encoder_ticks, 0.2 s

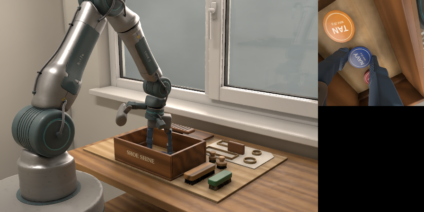R joints -3 29 119 7 36 -48, 475 38 43, -8 7 -99, -70 71 10, 56. Torso joints 66. Base. Camera -485 -916 578, 70 67 -26, 68 -73 -2
2018,2376,3406,2127,2459,1504,56,66,0,0,2048

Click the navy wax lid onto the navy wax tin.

2018,2377,3405,2127,2460,1504,47,66,0,0,2048
